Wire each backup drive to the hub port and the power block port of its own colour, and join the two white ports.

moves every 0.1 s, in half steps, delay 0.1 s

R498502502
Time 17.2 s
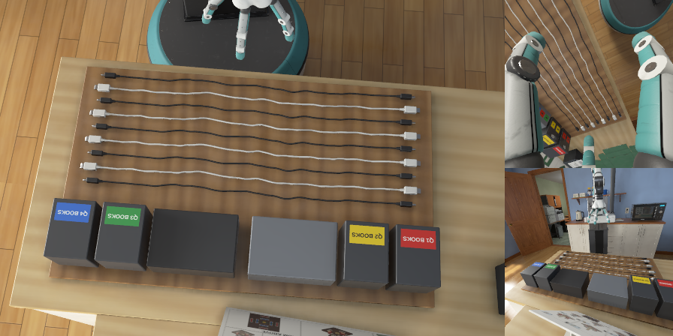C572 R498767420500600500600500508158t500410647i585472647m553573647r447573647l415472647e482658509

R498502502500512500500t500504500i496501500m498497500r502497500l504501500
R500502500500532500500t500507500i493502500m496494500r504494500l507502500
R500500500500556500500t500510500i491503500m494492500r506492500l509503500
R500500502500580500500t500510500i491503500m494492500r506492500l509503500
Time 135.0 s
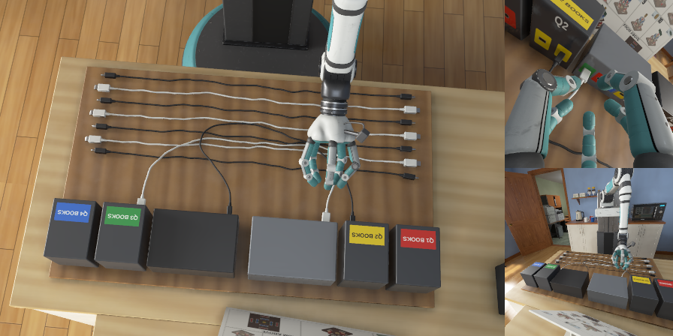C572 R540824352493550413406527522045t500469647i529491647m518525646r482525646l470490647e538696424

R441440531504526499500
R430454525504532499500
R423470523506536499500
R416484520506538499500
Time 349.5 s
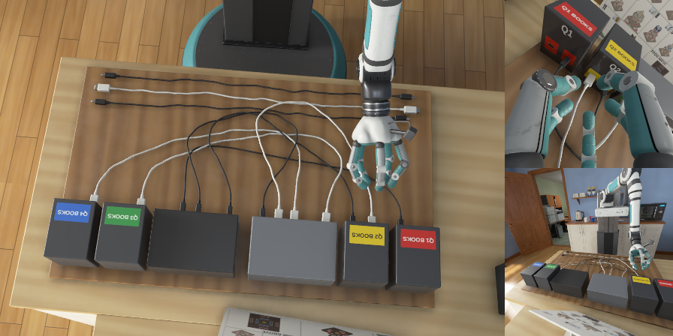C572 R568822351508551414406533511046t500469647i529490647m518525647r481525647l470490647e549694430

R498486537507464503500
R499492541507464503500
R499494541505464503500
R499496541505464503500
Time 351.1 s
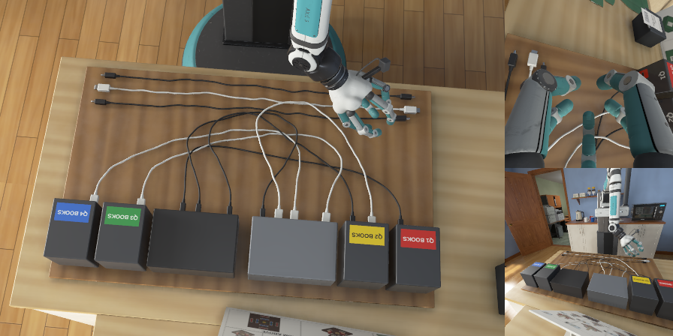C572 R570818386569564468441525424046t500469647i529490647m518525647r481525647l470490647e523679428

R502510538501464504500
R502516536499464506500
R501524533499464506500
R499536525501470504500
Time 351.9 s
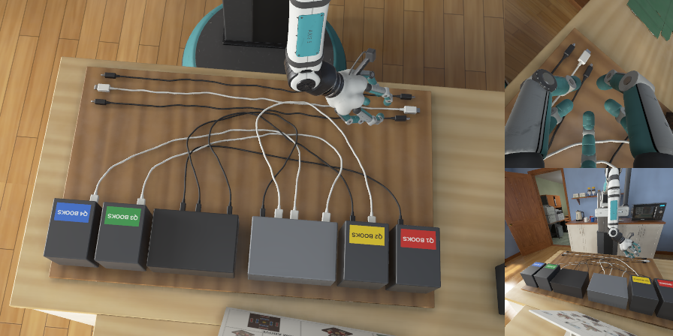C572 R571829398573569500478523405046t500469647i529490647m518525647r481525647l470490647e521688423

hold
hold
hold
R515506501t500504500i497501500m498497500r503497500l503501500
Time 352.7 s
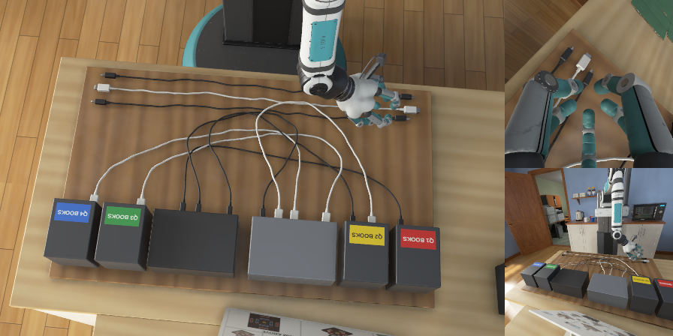C572 R579834398572569500478522405029t500476644i520493644m513518643r487518644l479493644e527692423

R551524501t500496502i506498503m503505503r497505503l495498503
R535530501
R521534502r497504502
R509530502
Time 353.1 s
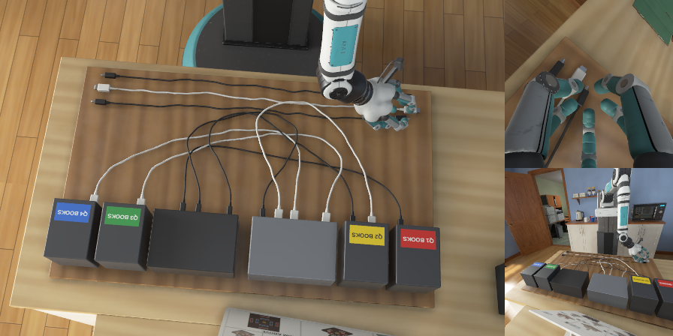C572 R589839398572570500478522405036t500474646i524492646m515521646r485521646l476492646e535697423

R504522501
hold
R500506502l498501501
R500506502r499501501l497501501
R500506502498500498500l496502501
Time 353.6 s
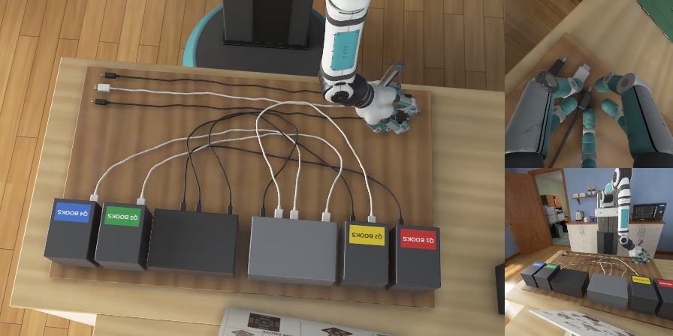C572 R589843398572570500478522405037t500473646i525492647m516522646r485521646l477491646e536701422

Rr498502501
Rl495502501
Rt500501500i498500500m500499500r499500501l497502501
Rt500505500i495502500m498496500r502496500l502503501
R502510500t500508500i492503500m496493500r504493500l505504501
R502512500t500510500i490503500m494492500r506491500l508505501
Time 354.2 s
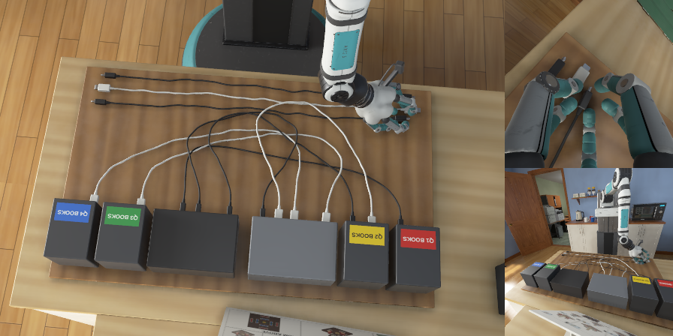C572 R589843398572570499478522405036t500474646i525492647m516522646r486521646l477491646e536701422

R500510500t500506500i497501499m496495500r502496500l503504500
R500508500t500504498i493502496m496495497r503494497l504505497
R500508500t500509495i486505492m492489492r507487492l512508492
Rt500513493i480507489m488484489r511482488l517511489
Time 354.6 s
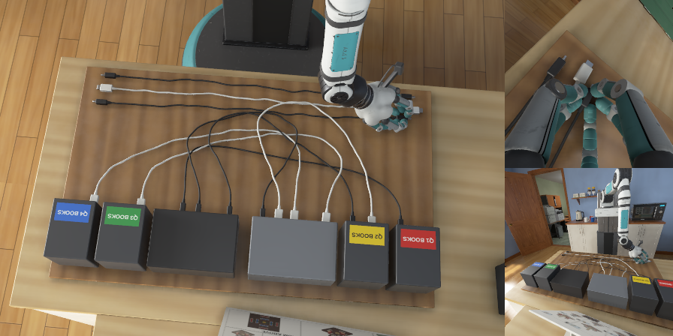C572 R589844398572570499478522405018t500484646i516495646m510514646r492515646l486491646e536702422

Rt500512494m490487491l516511490
Rm493490493
Rr507482489
hold
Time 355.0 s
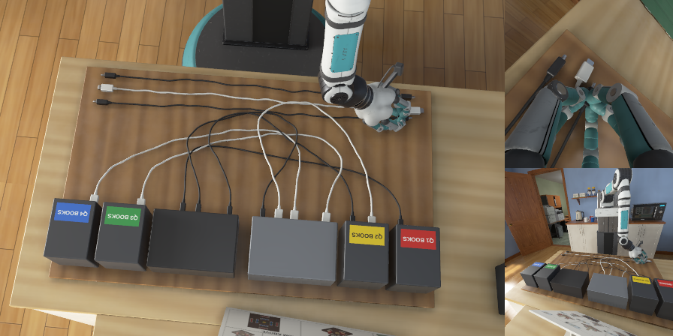C572 R589844398572570499478522405008t500488644i507497642m505508642r495514645l490492644e536703422

Rt500510494i488505492m493490492
Rr508482488
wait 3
R500500502i489504492m493490493r508483489l515509490
Rt500504497i496502496m497495496r504489493l508507494
R500498500t500493501i508498502m505506502r496500499l495502500
R500496500t500486502i517495504m510513504r490508501l486499502
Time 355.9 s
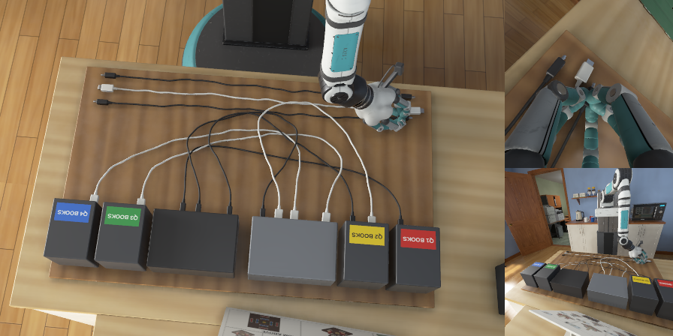C572 R590844398572569499478522405008t500488644i507497642m505508642r495514645l490492644e536703422

Rt500487502i517495504m510513504r490508501l485499502
R498498502r490507502l485499503
R497500503r491506502l485500503
R497498503r492505502l486501504
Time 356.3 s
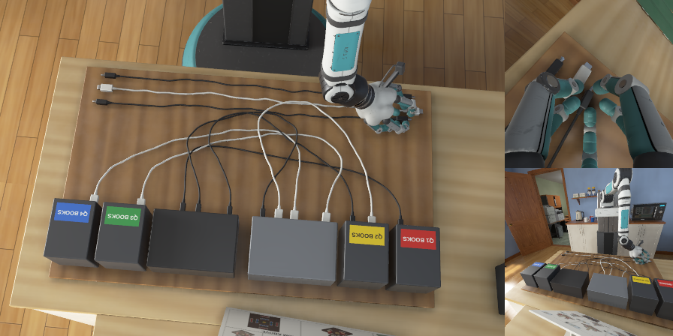C572 R590843398572569499478522405034t500474646i523492646m514520646r487520645l481491644e537702422

R495486503l486501503
R493474504r494504502
R482470504r500500501
R472474502r503498499l502500500
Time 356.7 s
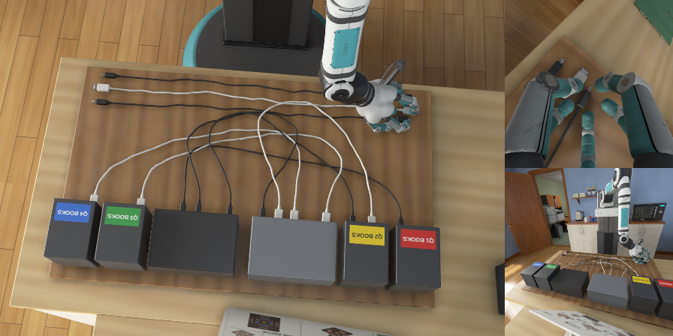C572 R589840398572569499478522405041t500473646i526491646m516522646r480524647l468492647e536698423

R462480502r504497499l507500499
R458486503r503498499
R462492502l505500499
R472496502
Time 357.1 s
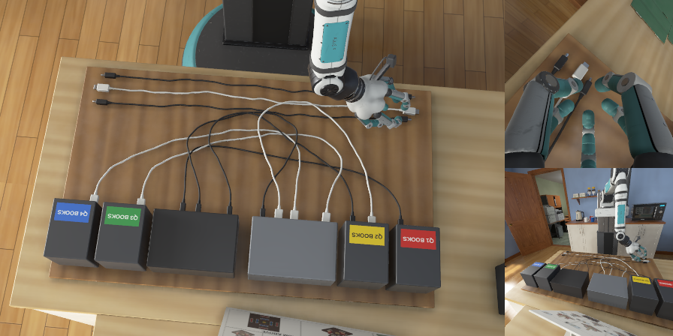C572 R582835398572569499478521405038t500473646i526491646m516522646r483522647l472492647e530694423

R484498501
R495500503
hold
hold
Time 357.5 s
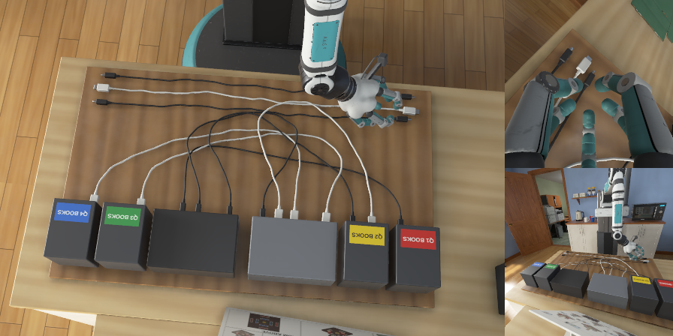C572 R578834398572569499478521405038t500473646i526491646m516522646r484522647l474492646e528693422

R516504501500504500500
R535506499500506500500
R545512499500506502500
R545516499502508500500
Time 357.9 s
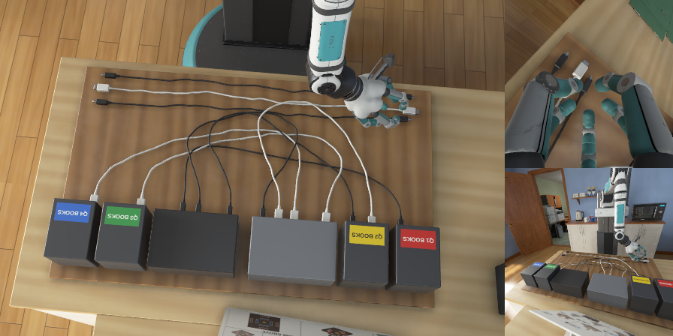C572 R583835398572569497475522406038t500473646i526491646m516522646r484522647l474492646e531693423

R535526499
R520534500500502500500
R510532500
R505524503
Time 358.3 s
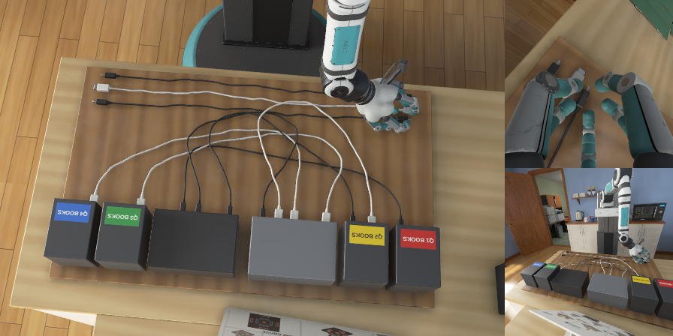C572 R590841398572570496473523407038t500473646i526491646m516522646r484522647l474492646e537698423

R502512502
hold
hold
R500506502l497501501
Rt500503500i497501500m498498500r500498501l500502501
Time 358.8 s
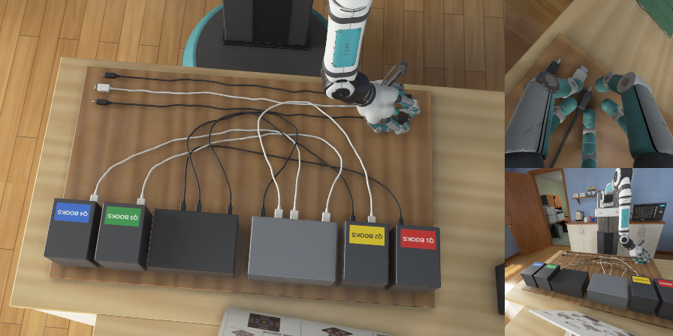C572 R590843398571570496472523407037t500473646i526491646m516522646r485521646l477491646e537700423

R501508504t500506500i494502500m496495500r502495501l504503501
R501510504t500509500i491503500m494492500r504493501l507504501
R500512502t500511500i490504500m494491500r505491500l509505500
R500510502t500502499i497502498m498497498r501497498l502503499
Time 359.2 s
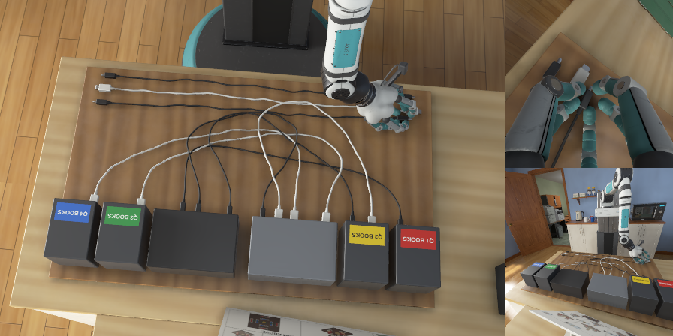C572 R590843398571570496472523407024t500481646i519493647m512516647r489517647l483492646e538701423

R500508502t500507497i490504495m494491495r505490495l509506495
Rt500511494i483505490m490486490r509484490l515509490
Rt500515493i481506489m488484489r511480488l518510489
Rt500511494
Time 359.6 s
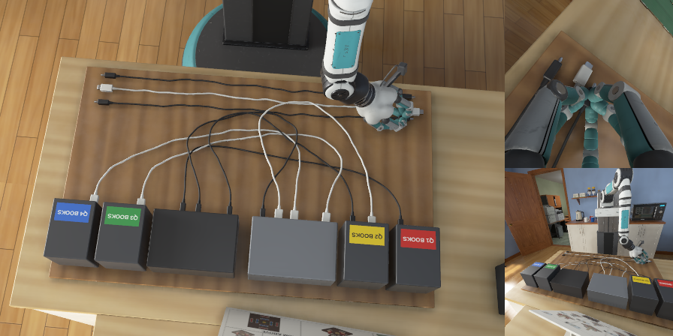C572 R590844398571570496473523407008t500488644i509496642m505507642r495514645l489492644e538702422

R500502500i488505492m493489492
hold
Rt500510494m493489492
hold
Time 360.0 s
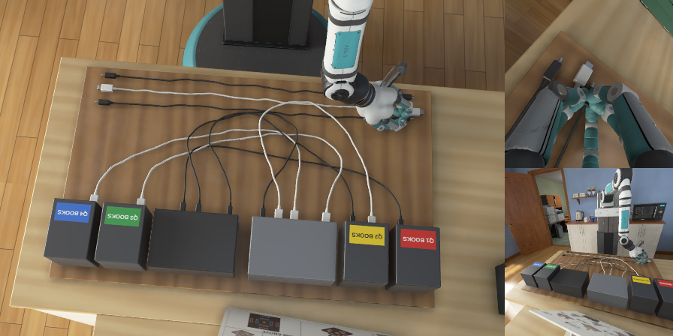C572 R590844398571570496473523407007t500489644i508496642m505507642r496514645l489492644e538702422

Rt500508495i490504494m494492494r507485490l513508491
R500500500t500498499i501501499m501501499r500494496l502504497
R500498500t500488502i513497503m508511503r492505500l490500501
R500498500t500485502i517495504m511515504r490508501l485499502
R498498502r489508502l484499503
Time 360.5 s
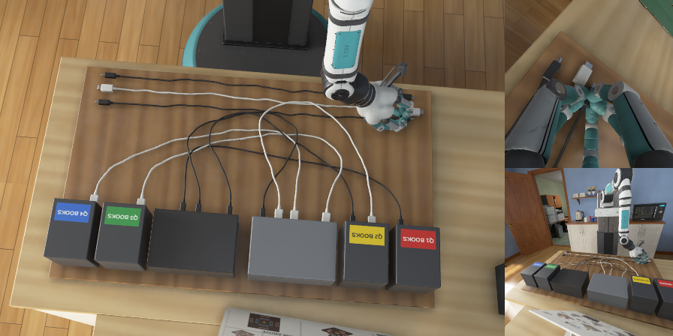C572 R590844398572570496473523407010t500486644i510496643m506508642r495515645l489492644e538702423

R497498503m505507502r489507502l484500503
R497500503i503499501r490506502l485500504
R497502503l486501503
R495494503r493505502l487501503
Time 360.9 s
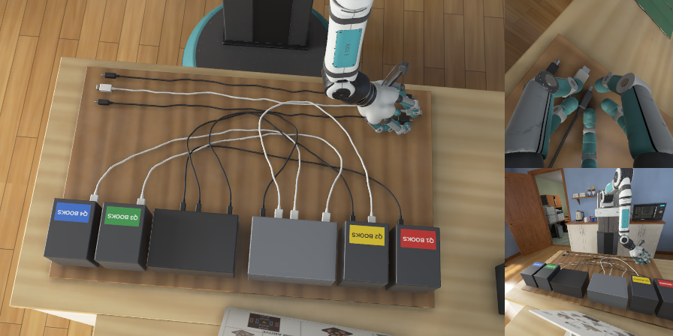C572 R591843398572570496473522406037t500473646i525491647m516521646r486521645l478491645e538701423

R493482504l487501503
R487472505
R478470503r502499500l495500501
R466476503r504497499l506500499
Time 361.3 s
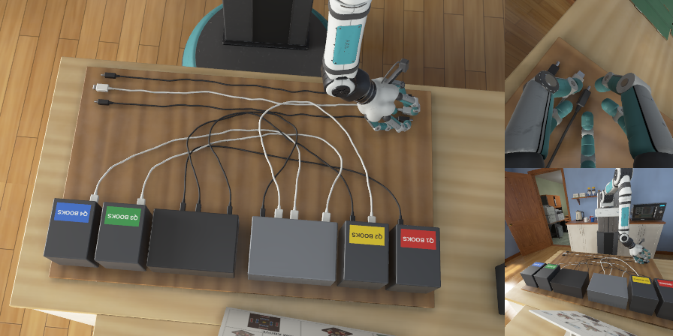C572 R590839398572570496472522407042t500473646i526491647m516521646r479525647l466492648e537697424

R458484503r505497499l509500498
R458490505
R466492503
R478496505l502500500
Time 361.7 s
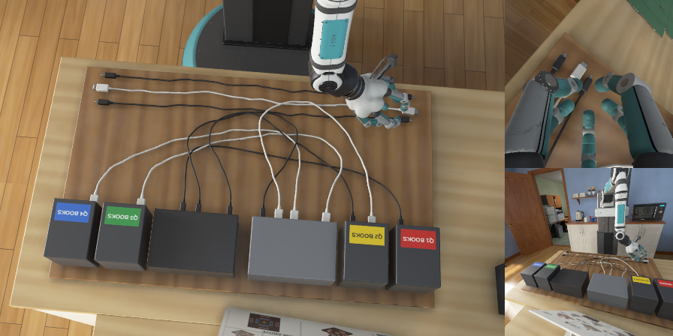C572 R583835398572570495472522406039t500473646i526491647m516522646r483523647l471492647e531693423

hold
hold
hold
hold
R516504499
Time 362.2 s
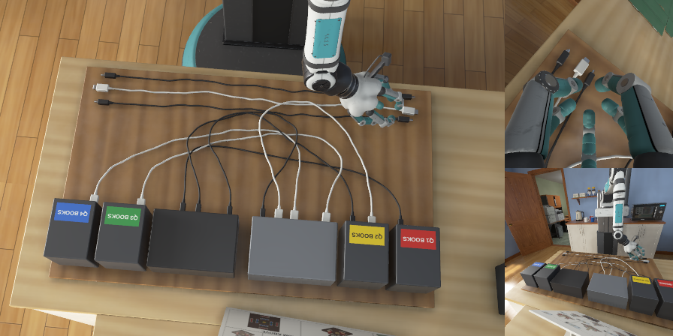C572 R579834399572570496473522406038t500473646i526491647m516522646r484522646l474492647e529692423

R535506499498502500500
R545512499498504500500
R545518499500504500500
R534526497
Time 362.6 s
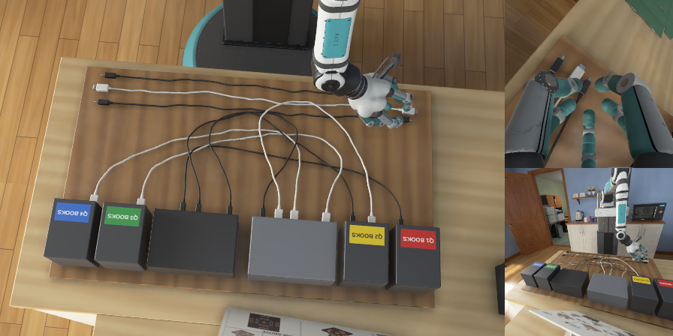C572 R586835398571570494471522407038t500473646i526491647m516522646r484522646l474492647e534693424

R522532497
R511532502
R504524501
R500512500
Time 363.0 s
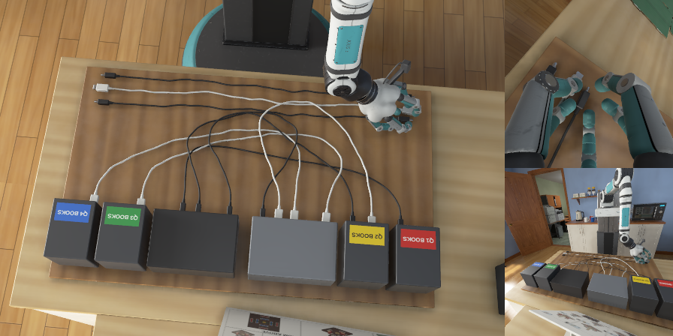C572 R591842398571570494471522407038t500473646i526491647m516522646r484522646l474492647e538699423

hold
R500506502r499500501
hold
Rt500501500i498501500m499499500r499500501l499502501
R500506502t500505501i495502500m497496501r501497501l503503501
R500508502t500508500i492503499m495493500r503494500l506504500
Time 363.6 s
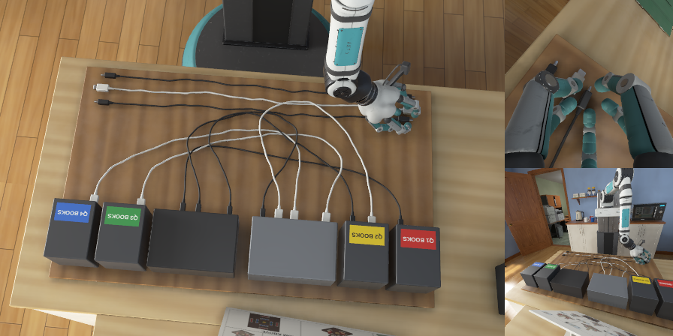C572 R591843397571570494470522407036t500473646i525492647m515521646r486521646l477491646e538700423

R500510500t500510500i490504500m494491500r505492500l509505500
R500510500t500506500i495502500m496495499l504503500
R500508502t500505500i495502500m497495500r498501500l498502500
R500508502t500502499i497501499m498498499r499497499l501504499
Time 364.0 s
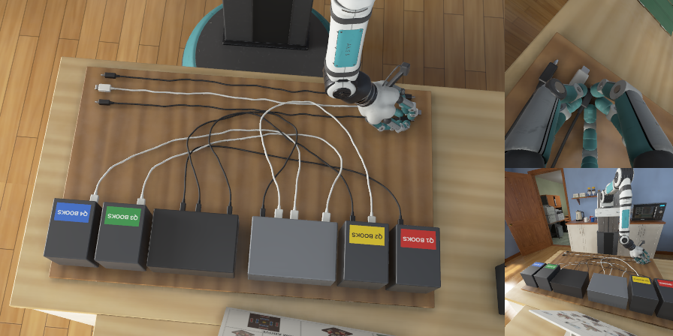C572 R591844397571570494470522407018t500483647i516495647m510514647r492515646l485491647e539701423

Rt500506497i491503495m494492495r503491496l508507496
Rt500510494i484505491m491487491r508485492l515509492
Rt500513492i481506488m489484488r510481488l518511488
Ri485505490m491487490
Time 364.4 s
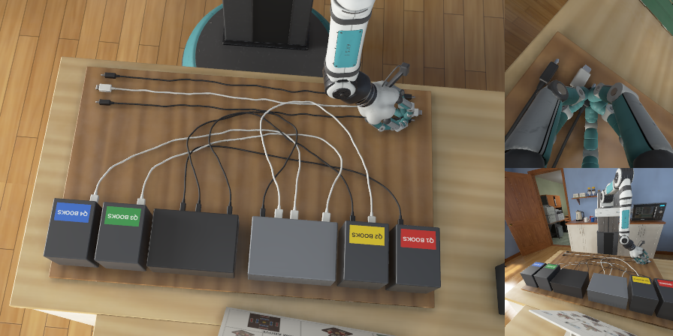C572 R591845398571570494470522407008t500488644i509496644m505508643r495514645l489492645e539702423

hold
hold
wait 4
R500490500
R498476500
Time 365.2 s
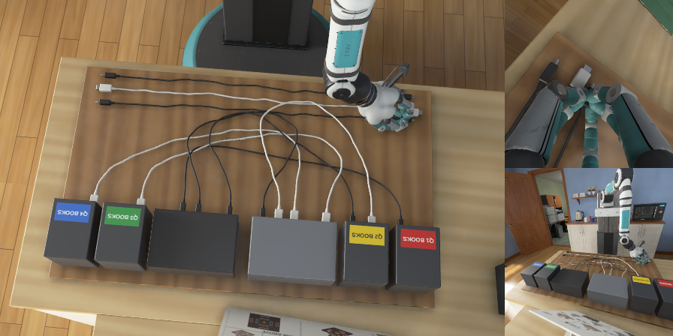C572 R591845398571570494471522407007t500489644i508497643m505507643r495514645l489492645e539702423

R494458501498502498500
R484444501500504498500
R469428500500510500500
R453420500500516500500
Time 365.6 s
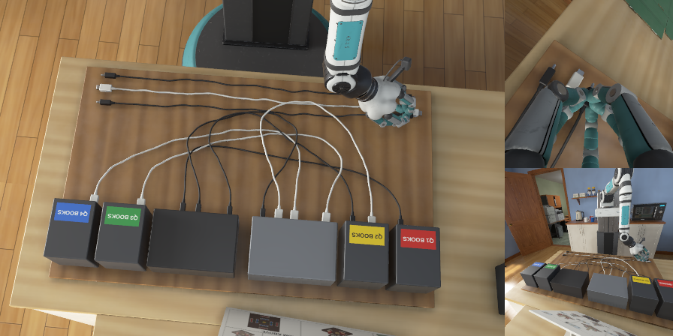C572 R591838397572569493470522407007t500489644i508497643m505507643r495514645l489492645e537694425

R443414502500526498500t500504498i494503496m497494496r503489494l509508494
R437414501500532498500t500498501i503500501m501501501r497496499l500505499
R431420501500536498500i503500501m500501501
R422430500500538498500m500501501r498495499l500505499
